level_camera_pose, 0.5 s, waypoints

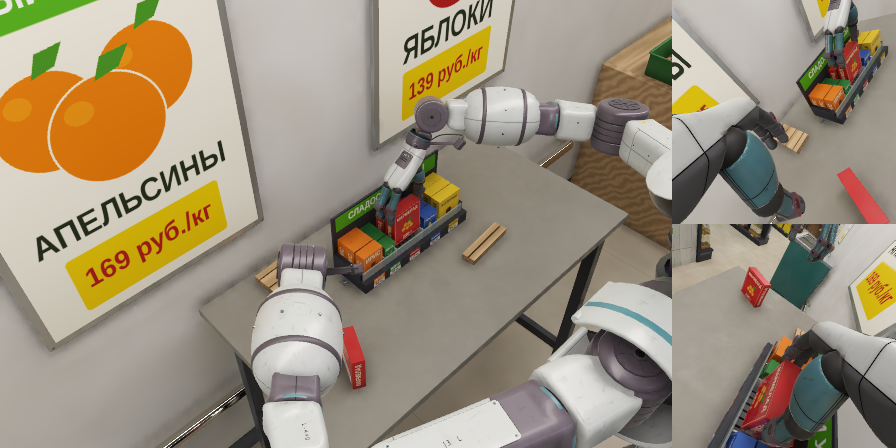R 115 1168 1233, 2 100 3, -75 4 -66, 92, tips 21 3 153, 33 115 155, 9 116 154. L -108 1078 876, 1 100 0, 22 0 -98, 82, tips 22 -6 153, 34 -109 155, 9 -110 154. Base. Camera 1338, -4 70 71, 100 5 0
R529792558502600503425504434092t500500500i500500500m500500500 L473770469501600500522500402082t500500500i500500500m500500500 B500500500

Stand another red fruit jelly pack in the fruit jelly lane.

R529799559496600503425499434078t501521500i499490501m500490499 L473769469501600500522500402083
